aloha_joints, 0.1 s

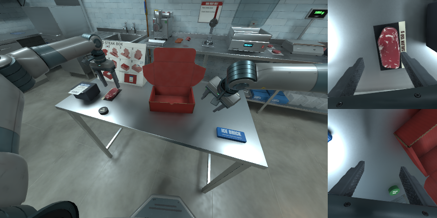R joints 104 47 -98 130 -111 82 -47, 587 -203 95, 48 0 -88, 65 66 36, 80. L joints 100 44 -97 68 96 -89 15, 739 402 81, 6 -1 -100, 16 99 0, 84. Torso joints 658. Base. Head 4 45. Camera 137 7 486, 71 5 -71, 8 -100 0
[1.740, 0.761, -1.697, 1.183, 1.674, -1.548, 0.256, 0.65, 1.815, 0.824, -1.716, 2.267, -1.930, 1.431, -0.815, 0.62, 0.658, 0.000, 0.000, 0.000, 0.075, 0.781]

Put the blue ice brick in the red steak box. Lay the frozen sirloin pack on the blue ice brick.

[1.733, 0.731, -1.729, 1.071, 1.698, -1.578, 0.164, 0.65, 1.829, 0.877, -1.700, 2.285, -1.804, 1.455, -0.677, 0.62, 0.659, 0.000, 0.000, 0.000, 0.075, 0.781]
